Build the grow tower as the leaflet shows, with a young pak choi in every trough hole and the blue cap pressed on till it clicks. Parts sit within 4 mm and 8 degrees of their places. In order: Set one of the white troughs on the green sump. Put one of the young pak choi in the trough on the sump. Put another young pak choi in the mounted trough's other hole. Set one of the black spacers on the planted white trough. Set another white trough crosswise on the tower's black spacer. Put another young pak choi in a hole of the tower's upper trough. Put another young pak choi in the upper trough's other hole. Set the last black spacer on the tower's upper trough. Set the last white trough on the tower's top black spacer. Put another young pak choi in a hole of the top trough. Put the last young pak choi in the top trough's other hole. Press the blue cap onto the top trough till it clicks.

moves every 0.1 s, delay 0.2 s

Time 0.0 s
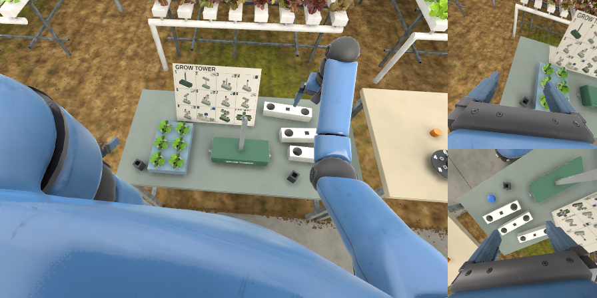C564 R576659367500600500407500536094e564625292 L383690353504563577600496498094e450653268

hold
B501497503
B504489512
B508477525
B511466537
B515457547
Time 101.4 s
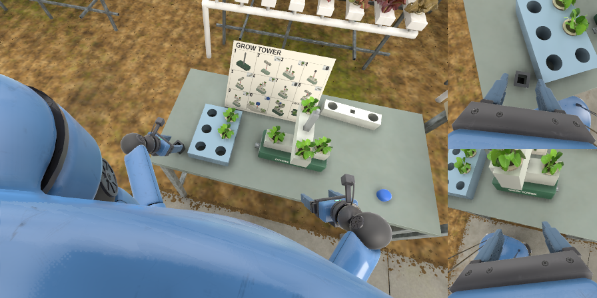C564 R574676294493585553599500513080e535646198 L449707358537582544577500436058e457652258

L505518505
L503514504
L502511502
L501506501
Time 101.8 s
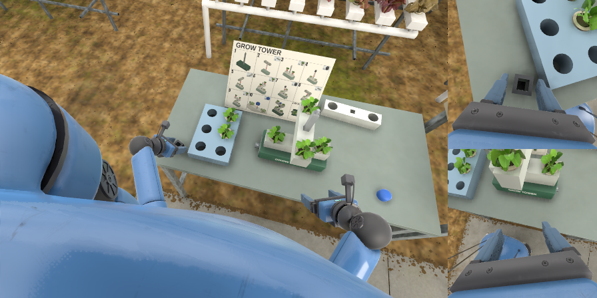C564 R574676294493585553599500513080e535646198 L451716360536582544577500437058e456652260

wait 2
L500499500500500500495
hold
L500500500500500500495
L500500500500500500495
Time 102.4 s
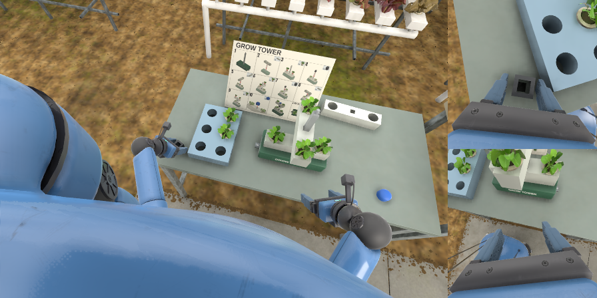C564 R574676294493585553599500513080e535646198 L452718361536582544577500437058e456653261

hold
hold
hold
L500500500500500500495
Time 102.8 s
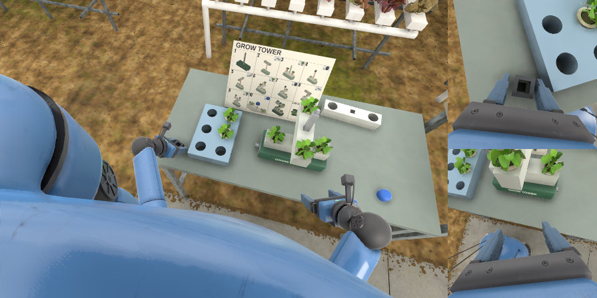C564 R574676294493585553599500513080e535646198 L452718361536582544577500437051e456653261

hold
L500500500500500500495
hold
L500500500500500500495
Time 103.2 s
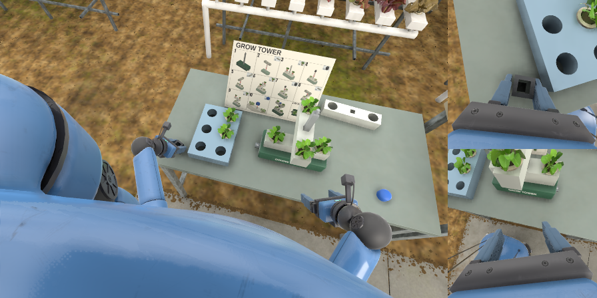C564 R574676294493585553599500513080e535646198 L452718361536582544577500437040e456653261

hold
L500500499500500500495
hold
L500500500500500500504
hold
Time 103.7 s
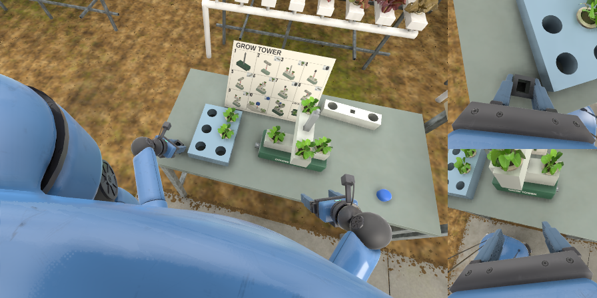C564 R574676294493585553599500513080e535646198 L452718361536582544577500437039e456653261

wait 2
L501491500
L501481501500501500500
L505469503500504500500
L512460505500508500500
L521457506500511500500
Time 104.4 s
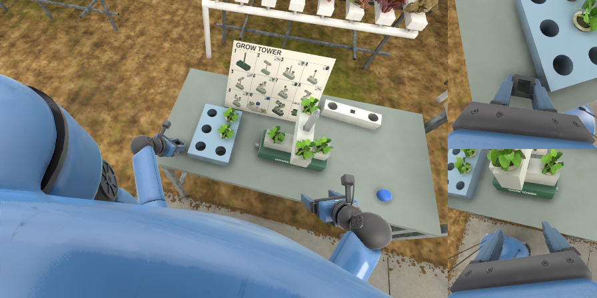C564 R574676294493585553599500513080e535646198 L452714361536582544577500436039e456653260

L530458506500513499500
L536462505500515499500
L540466503500515500500
L543469501500514500500
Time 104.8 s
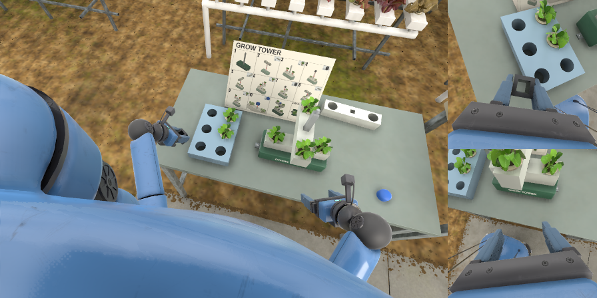C564 R574676294493585553599500513080e535646198 L461696363543582538566500425039e455653263

L544470500500513499500
L545472499500513499500
L546473499500513499500
L547475498500513499500
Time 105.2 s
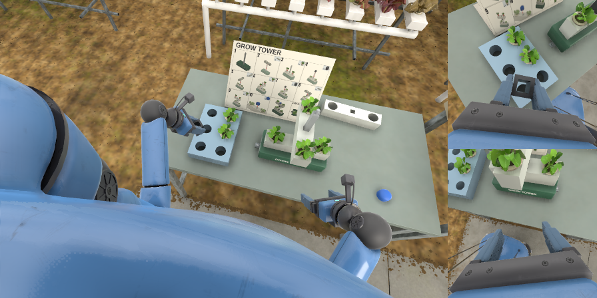C564 R574676294493585553599500513080e535646198 L479682364549582528549501413039e454653269

L547476497500513500500
L547475497500512500500
L547475496500512499500
L546476496500512499500
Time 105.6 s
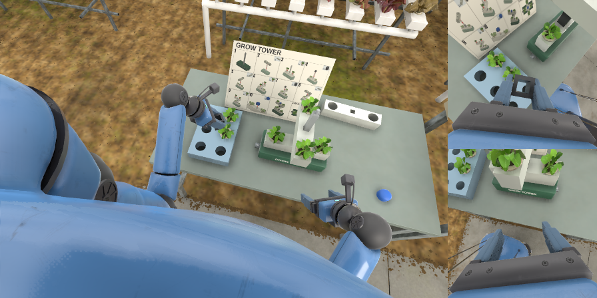C564 R574676294493585553599500513080e535646198 L500671363554582518531501405039e456652279

L546476496500512499500
L546476496500512500500
L546476495499511500500
L546475496499511500500
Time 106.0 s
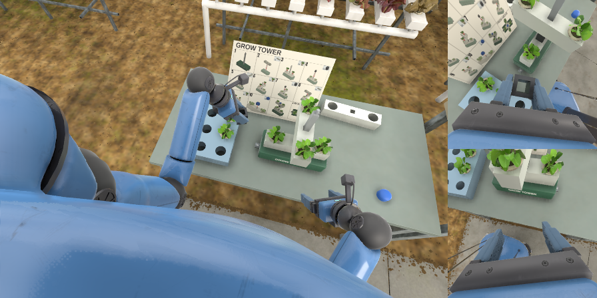C564 R574676294493585553599500513080e535646198 L520660361557582508513501401039e462649290

L545474496500512499500
L544473496500512499500
L543472496500511500500
L539471496500511500500
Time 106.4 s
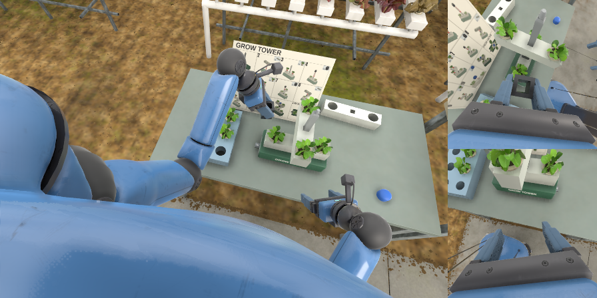C564 R574676294493585553599500513080e535646198 L541649359557582497495500400039e474643301

L535473497500510499500
L525479499500508499500
L515485499500505500500
L507492499
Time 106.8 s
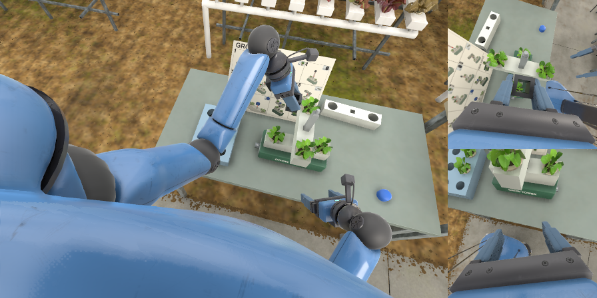C564 R574676294493585553599500513080e535646198 L558637357556582488479500402039e486634311

L502497500
hold
hold
hold
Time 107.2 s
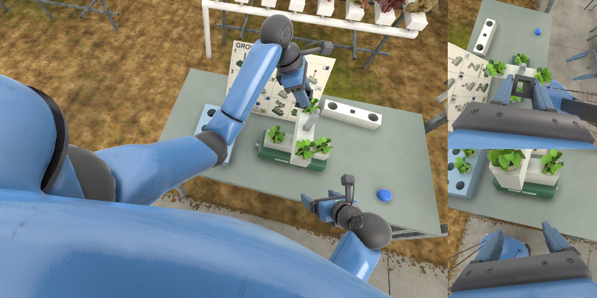C564 R574676294493585553599500513080e535646198 L563633357555582485474500403039e490630313

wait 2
L509500497
L519501495
L526502493
L529503492
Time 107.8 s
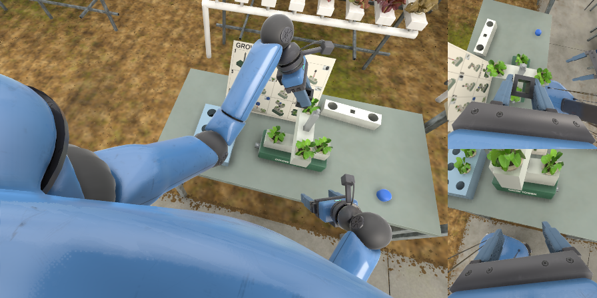C564 R574676294493585553599500513080e535646198 L564633357555582485474500403039e491630313

L523505494501500499500
L514508496
L505511498
L501512500500500500500
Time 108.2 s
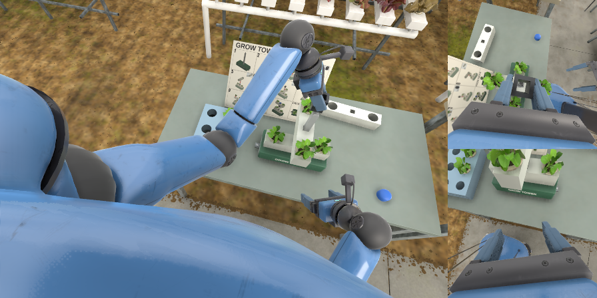C564 R574676294493585553599500513080e535646198 L575635354555582485474500403039e496628312

L500511500
L500512500
L500513500
L500514500
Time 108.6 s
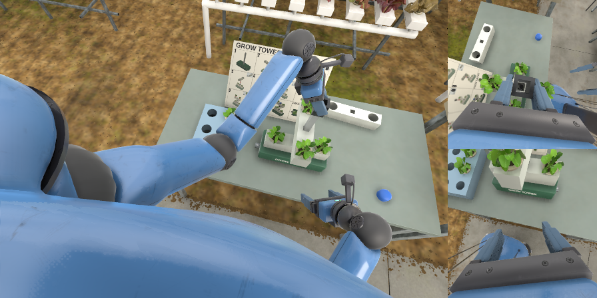C564 R574676294493585553599500513080e535646198 L577640353556582486474501403039e496629310

L499520500
L499528500
L500532500
L500531500
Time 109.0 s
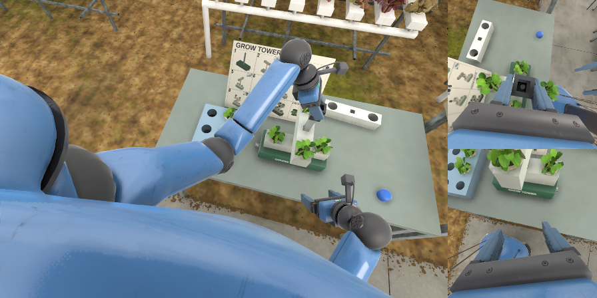C564 R574676294493585553599500513080e535646198 L577647353555582485474501403039e494631309

L500528500
L500522500
L500515500
L499511500
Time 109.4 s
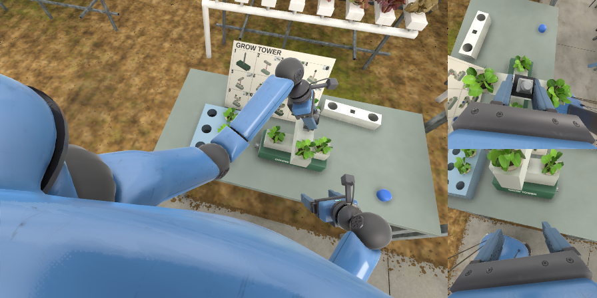C564 R574676294493585553599500513080e535646198 L577661353555582485474500403039e491634306

L499506500
hold
hold
L500500500
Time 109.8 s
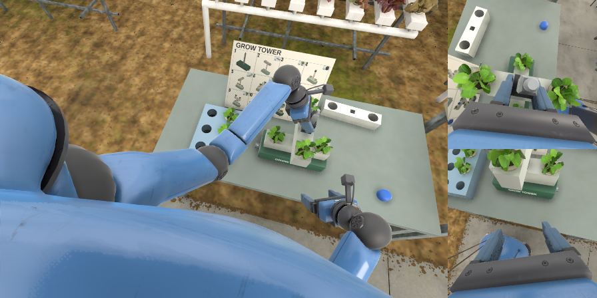C564 R574676294493585553599500513080e535646198 L577666354556582486474501403039e491635305

hold
hold
hold
hold
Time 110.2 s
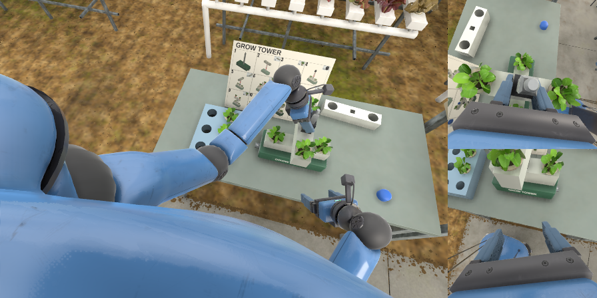C564 R574676294493585553599500513080e535646198 L577666353556582486474501403039e491635305

hold
hold
hold
L500500500500500500519
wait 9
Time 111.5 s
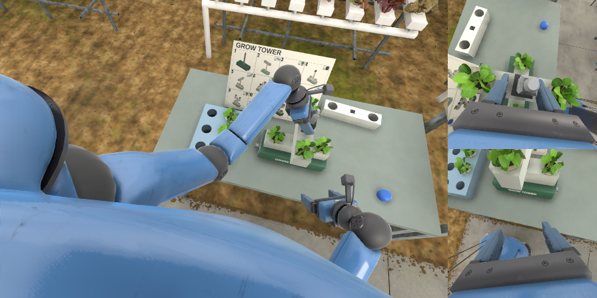C564 R574676294493585553599500513080e535646198 L577666353556582485474500403058e491635305

L497492501
L494485501
L489480502500499500500
L484479504500498500500
L473485506500495500500
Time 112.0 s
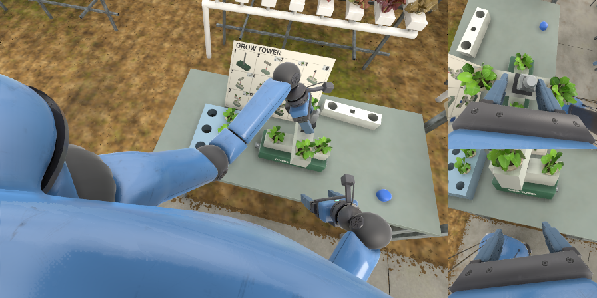C564 R574676294493585553599500513080e535646198 L576662354556582486474501403058e490635306

L461494508499492499500
L453503510499489499500
L451508511500488500500
L450511512500487500500
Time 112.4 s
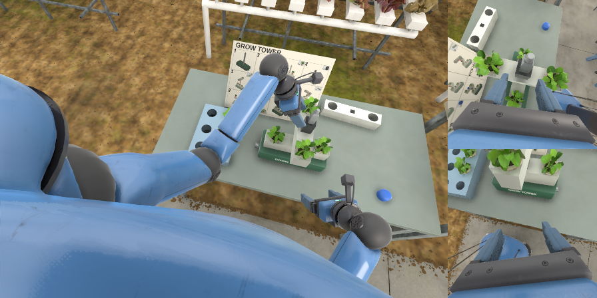C564 R574676294493585553599500513080e535646198 L564656356557581490482500402058e484638304

L450512512500486500500
L451513513500485500500
L451514514500485500500
L451515514500485500500
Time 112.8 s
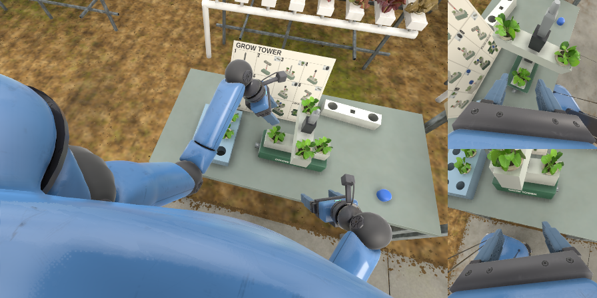C564 R574676294493585553599500513080e535646198 L542661362559581501502500400058e472645297

L450515514500484500500
L450515515500483500500
L451514515500483500500
L451514515500484501500
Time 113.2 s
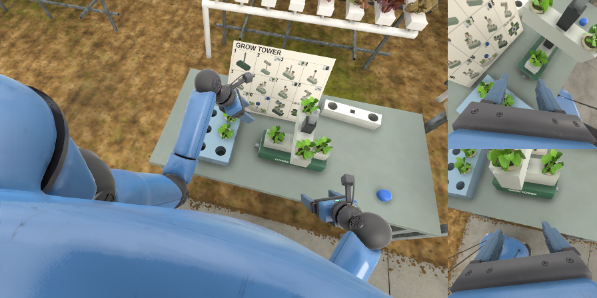C564 R574676294493585553599500513080e535646198 L520667368557581515525500403058e462649289

L450514515500484501500
L450514515500483500500
L450514514500484500500
L452513514501486500500
